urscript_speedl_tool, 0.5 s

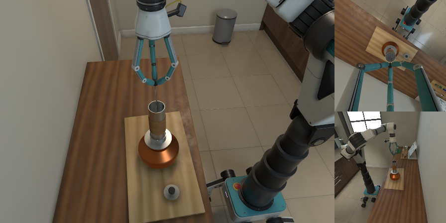R -32 413 463, 0 100 0, 14 0 -99, 8, tips 0 -10 198, 9 5 198, -9 5 198. Base. Camera 822, 0 76 65, 100 0 0

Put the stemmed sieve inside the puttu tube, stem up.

speedl(in_tool([-0.001, 0.001, 0.148, 0.00, 0.00, 0.00]), a=5)
rq_move(255)
set_thumb([0.000, 0.000, 0.000])
set_index([0.000, 0.000, 0.000])
set_middle([0.000, 0.000, 0.000])
set_base([0.000, 0.000, 0.000])
